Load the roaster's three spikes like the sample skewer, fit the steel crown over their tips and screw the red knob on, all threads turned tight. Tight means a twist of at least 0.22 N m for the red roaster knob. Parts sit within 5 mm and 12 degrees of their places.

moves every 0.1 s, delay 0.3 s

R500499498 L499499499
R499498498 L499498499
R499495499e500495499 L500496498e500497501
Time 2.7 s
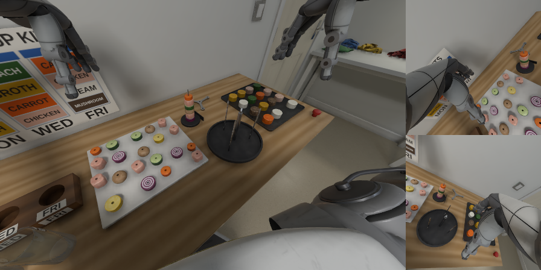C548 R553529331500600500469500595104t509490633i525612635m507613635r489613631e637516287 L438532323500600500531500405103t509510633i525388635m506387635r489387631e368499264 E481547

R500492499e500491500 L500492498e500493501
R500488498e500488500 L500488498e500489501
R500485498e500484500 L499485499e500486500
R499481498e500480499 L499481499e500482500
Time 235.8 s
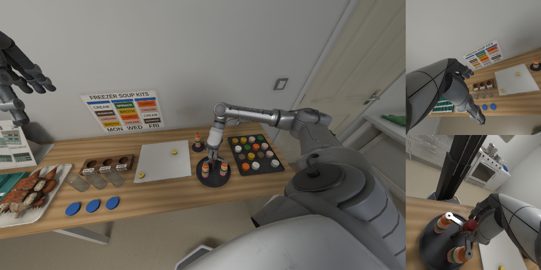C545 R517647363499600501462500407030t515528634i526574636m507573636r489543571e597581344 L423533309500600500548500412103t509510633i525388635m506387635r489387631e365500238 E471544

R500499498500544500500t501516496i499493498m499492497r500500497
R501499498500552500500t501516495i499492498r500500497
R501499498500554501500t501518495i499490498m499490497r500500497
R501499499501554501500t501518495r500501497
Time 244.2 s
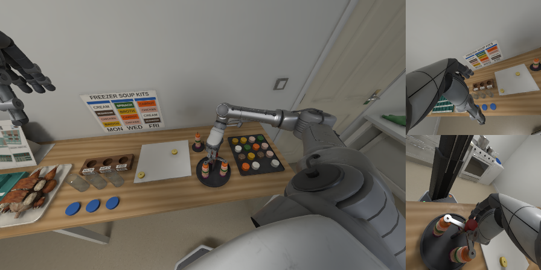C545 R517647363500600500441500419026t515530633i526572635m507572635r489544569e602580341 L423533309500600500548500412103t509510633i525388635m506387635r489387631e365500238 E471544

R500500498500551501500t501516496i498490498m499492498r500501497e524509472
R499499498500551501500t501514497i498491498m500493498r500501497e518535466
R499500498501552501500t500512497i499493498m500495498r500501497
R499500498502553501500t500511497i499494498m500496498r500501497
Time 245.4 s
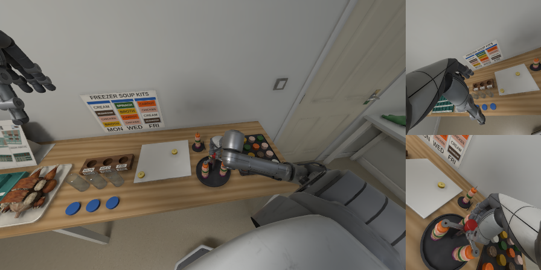C545 R517647364499600500479500598027t515529634i526572635m506572635r489546560e604620309 L423533310500600500548500412103t509510633i525388635m506387635r489387631e365500239 E471544

R500499499500501499500t500499500i500502500m500502500
Rt500498500i500504500m500504500
Rt500497500m500503500
R500500499500494500500t500498500m500501500
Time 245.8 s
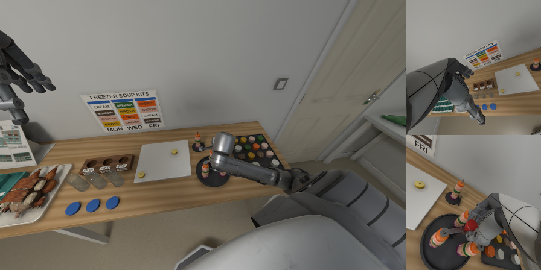C545 R517647364499600500505500600030t515527634i526573635m506573635r489545561e594627309 L423533309500600500548500412103t509510633i525388635m506387635r489387631e365500239 E471544

R500500499500482500500m500501500r500499504
R501499499500468500500r500499506
R502499498500456501500m500501501r500498507
R502499498500450501500r500499506e549445509
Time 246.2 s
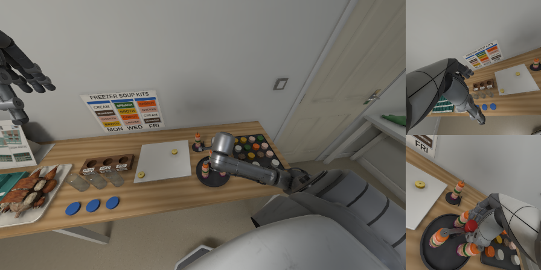C545 R517647364500600500502500600036t514524634i526577635m506576635r489545561e595626309 L423533309500600500548500412103t509510633i525388635m506387635r489387631e365500239 E471544

R501498499500448501500
R500498499500446501500r500500503
R499498499499446501500
R500498500499448501500
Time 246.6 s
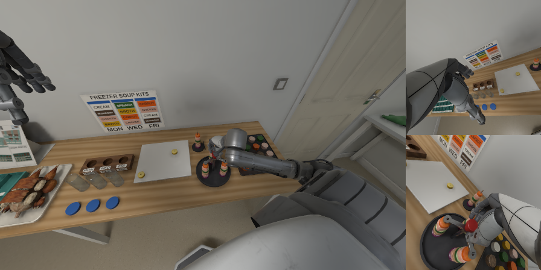C545 R517647364501600500446501584037t514524634i526577635m506577635r489543569e612610311 L423533309500600500548500412103t509510633i525388635m506387635r489387631e365500239 E471544

R501498501499450502500e489453534
R501497500499450502500
R499496498499448501500
R498496498499447501500
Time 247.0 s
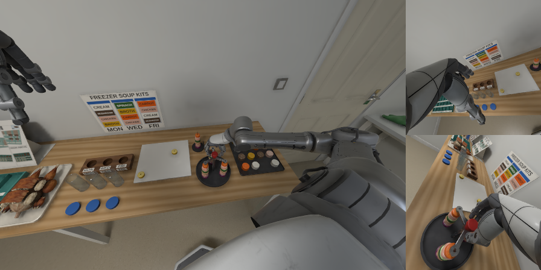C545 R517648363502600500402502521037t514524634i526577635m506577636r489543571e620581324 L423533310500600500548500412103t509510633i525388635m506387635r489387631e365500239 E471544

R498497498499447500500
R498498498499450500500t500501501i500497500m500497500
R498498498499458499500t501504501i500495500m500495500
R499498498499469499500i500495500m501495500
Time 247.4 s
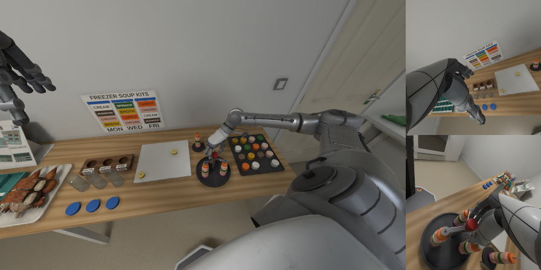C545 R518647364500600501414500448037t514524634i526577635m506577636r489543571e610577335 L423533309500600500548500412103t509510633i525388635m506387635r489387631e365500238 E471544

R500498498500484499500t500502500i500499500m501499500
R500499498500500499500t500504499i499498499m500498499r500500499
R501499498500516500500t501509498i499496499m500496498r500500497
R501499498500530500500t501514496i499494498m499494497
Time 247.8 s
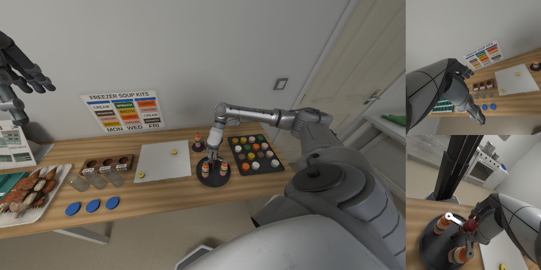C545 R517647363499600500460500409031t515527635i526574636m506573636r489543571e597581344 L423533309500600500548500412103t509510633i525388635m506387635r489387631e365500238 E471544

R501499498500542500500t501515495i499493498m500493497r500500497
R501499498500550500500t501515496r500500497
R501499498501553500500t501517496i499490498m500491498r500500497
R501499498501553500500t501519495i499489498m500490497r500500497
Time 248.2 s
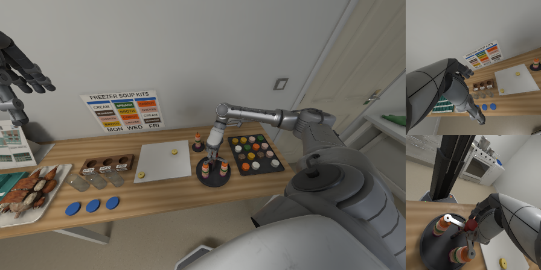C545 R517647363500600500443500418027t515529634i525572635m507572635r489543569e601580341 L423533309500600500548500412103t509510633i525388635m506387635r489387631e365500238 E471544

R500499498501552501500t501518495r500501497e525504473
R499499498501551502500t500515496i498491498m499492498r500501497e520530466
R499499497501551502500t500512497i498493498m499494498r500501497
R499499498501552501500t500511497i499495498m500495498e498565464
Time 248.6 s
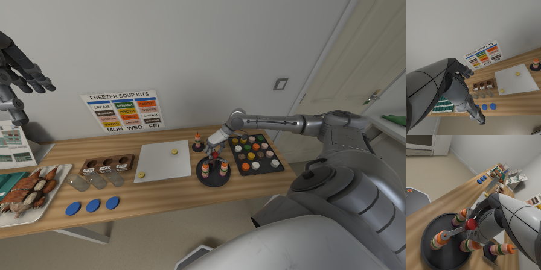C545 R518647364502600500402502479026t515530634i526573635m507572635r489543566e615575331 L423533309500600500548500412103t509510633i525388635m506387635r489387631e365500238 E471544

R499499498501554500500t500508498i500496499m500496499r500501498
R499499499501554500500t499508498m500497499
R499499499501554500500t499509498i499495499m500496499r500501499
R499499499501551500500t500506499i499497499m500497499
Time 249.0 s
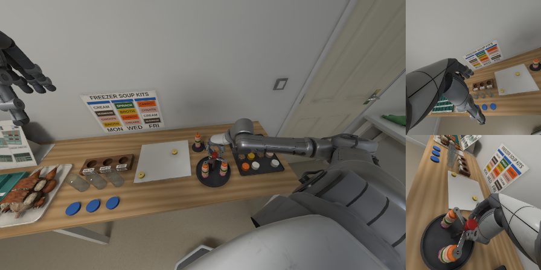C545 R517647363500600499414501552026t515529634i525572635m506571635r489545562e620593317 L423533309500600500548500412103t509510633i525388635m506387635r489387631e364500238 E471544

R499499499501544499500t500502500i500499500m500499500
R499499499501532499500t500501500i500501500m500501500r500499501
R499499498501517499500t500500499i500502500
R500499498i500502500m500502500
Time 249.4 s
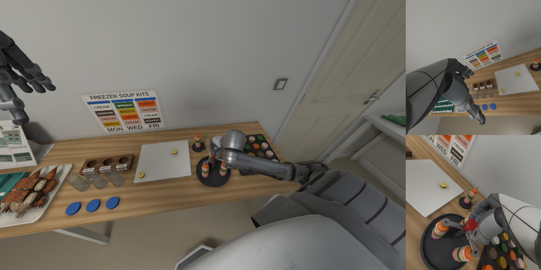C545 R517647364499600499476500597027t515528634i526572635m507571635r489546561e605619309 L423533310500600500548500412103t509510633i525388635m506387635r489387631e365500239 E471544

R501499499500501499500t500500499i500502500m500502500
Rt500497500i500503500m500504500
Rm500503500
R499499499500496500500
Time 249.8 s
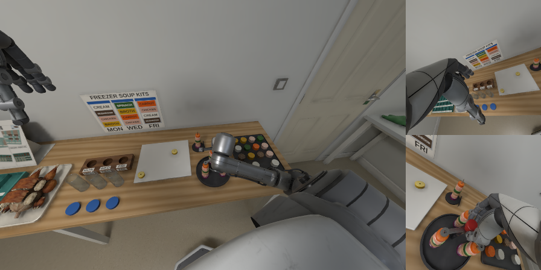C545 R517647363499600500505500600030t515527634i526574635m507573635r489545562e594627308 L423533309500600500548500412103t509510633i525388635m506387635r489387631e365500239 E471544

R500499499500484500500m500501500r500499504
R501499499500470500500r500499506e535472503
R501499499500458500500r500499506
R501499498500450501500r500500506
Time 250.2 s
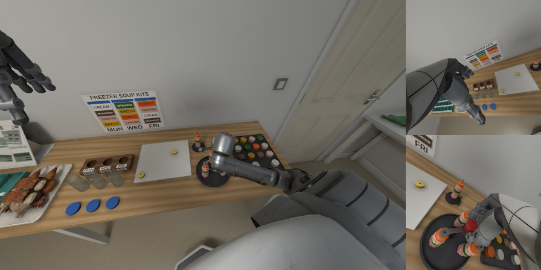C545 R517647364500600500503500600036t514525634i526576635m507577635r489545562e595627309 L423533309500600500548500412103t509510633i525388635m506387635r489387631e365500239 E471544

R501499498500446501500
R501499499499445501500
R500498499499445501500
R500498500499447501500
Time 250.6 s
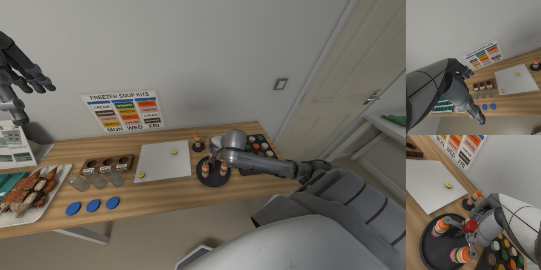C545 R517647364501600500448501586037t514524634i526577635m507577635r489543568e612611311 L423533309500600500548500412103t509510633i525388635m506387635r489387631e365500239 E471544

R501498501499449501500e489451536
R501497500499449501500
R499496498499447502500
R498496498499446501500
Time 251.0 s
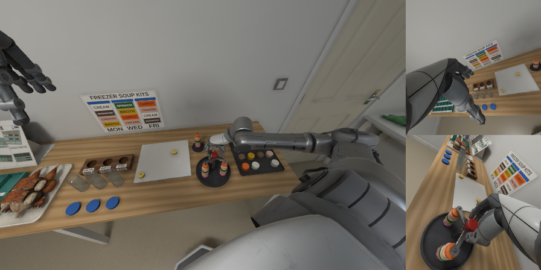C545 R517648363502600500402502522037t514524634i526577635m507577635r489544571e620582324 L423533310500600500548500412103t509510633i525388635m506387635r489387631e365500239 E471544

R499497498499446500500
R499498498499447500500t500501500i500499500m500498500
R498498498499455499500t501504500i500495500m500494500
R498498498499466499500t501508500i500492500m500491500
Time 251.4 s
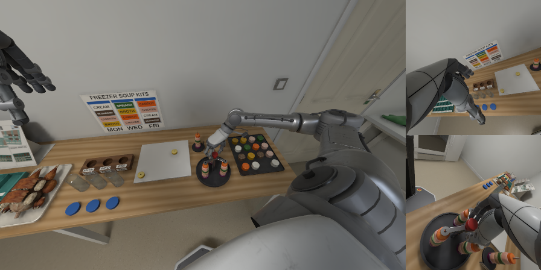C545 R517647364500600501415501448037t514524634i526577635m507577635r489544571e610577336 L423533309500600500548500412103t509510633i525388635m506387635r489387631e365500238 E471544

R500498498500481499500t502510501i500489500m500490500
Rt500499500i499500500m500499499
Rt501512497i498495498m500495497r500500499
R501500499500503499500t502525491i497489496m499489494r500500497
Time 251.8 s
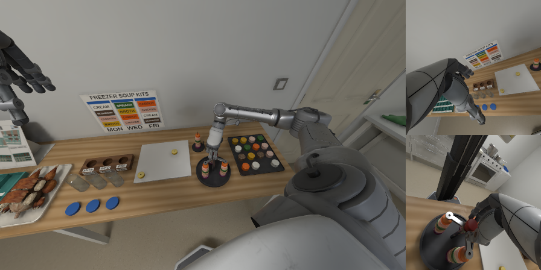C545 R517647363499600500464500407029t515528634i526573635m507573636r489544571e596581344 L423533309500600500548500412103t509510633i525388635m506387635r489387631e365500238 E471544

R500500499500512500500t503533488i498485495m499485494
R500499499500522500500t503531488m499485494r500500497
R500499498500533500500t503532488i498483495m500483494r500500497
R500499498500540500500t503531488m500483493r500500497
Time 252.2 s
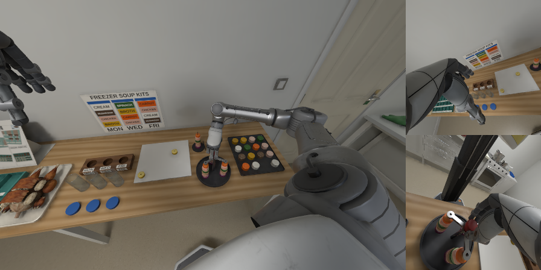C545 R517647363500600500468500405026t515529634i525572635m507571635r489544570e595581345 L423533309500600500548500412103t509510633i525388635m506387635r489387631e365500238 E471544

R500499498500542501500t503531488r500500497e530489481
R501499498500541501500t503532487r500501497
R500499498500536501500t503532488r500501497
R500499498501527501500t503532488r500501497
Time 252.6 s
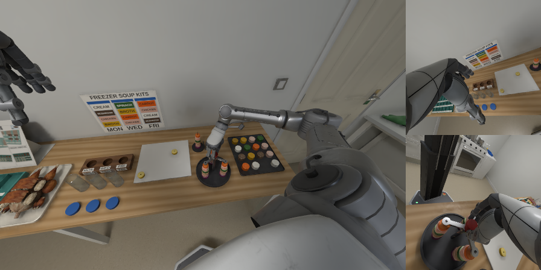C545 R517647363501600500430501428025t515530634i526571635m507571635r489544566e605579339 L423533309500600500548500412103t509510633i525388635m506387635r489387631e365500238 E471544

R500499498501515500500t503532487r500501498
R500499498500505500500t503532487
Rt503532487r500502499
Rt503532487
